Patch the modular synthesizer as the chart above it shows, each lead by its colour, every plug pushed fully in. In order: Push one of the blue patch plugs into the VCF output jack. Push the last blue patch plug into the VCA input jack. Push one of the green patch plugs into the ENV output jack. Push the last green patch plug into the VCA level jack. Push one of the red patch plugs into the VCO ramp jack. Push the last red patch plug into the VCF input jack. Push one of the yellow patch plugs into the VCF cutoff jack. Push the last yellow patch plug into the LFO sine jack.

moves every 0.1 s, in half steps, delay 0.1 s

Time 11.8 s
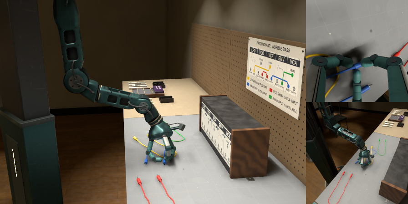C515 R509641546516588455433476430020t500482636i515509636m483510636e429559550

Rt500505497i492495494m508496495
hold
R498506500i496497498m504497498
Rt500501500i499499501m502499499
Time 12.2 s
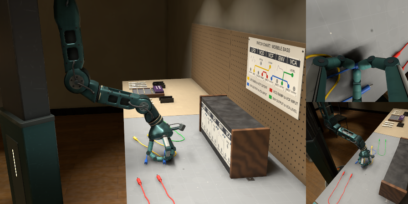C515 R509642546515588455433475430010t500486634i509505632m488507633e429559550

Rt500502500i499500502m503498500
Rt500503499i498499501m504498499
Rt500504498m505497498
R500500500t500505498i496498500m506497497
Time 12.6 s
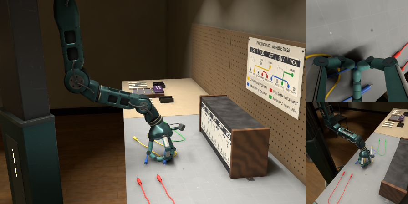C515 R508641546516588454433475430008t500486634i508505631m488507634e429559550

R500494500
R500486500t500505498
R500478500t500504499i500500502m503498499
R498474502i500500501
